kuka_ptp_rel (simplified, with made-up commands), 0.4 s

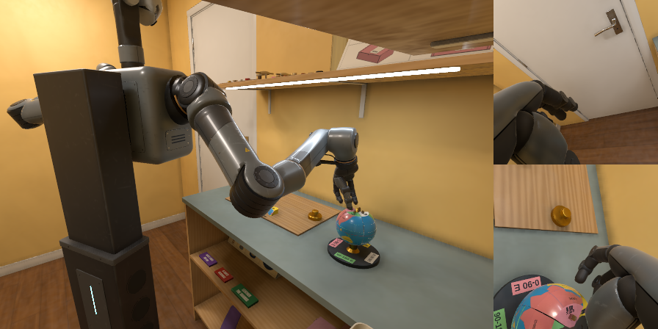R joints -31 41 32 119 49 -79 -31, 316 -581 170, -21 -33 -92, 93 23 -29, 31, tips 17 16 124, 27 84 110, 6 44 74, -14 68 121. L joints -30 75 55 131 84 -82 23, 417 443 437, 0 -1 -100, -100 -1 0, 96, tips 17 13 122, 29 -106 123, 6 -107 125, -18 -107 121. Torso joints 780. Base. Camera -484 -598 495, 88 41 -25, 42 -91 -1

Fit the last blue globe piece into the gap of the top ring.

R: PTP_REL {A1 3.07, A2 2.17, A3 -5.37, A4 7.15, A5 0.66, A6 -2.72, A7 2.21}
R: GRIP(31.3)
L: PTP_REL {A1 0.03, A2 0.11, A3 -0.08, A4 -0.05, A5 0.00, A6 0.05, A7 0.05}
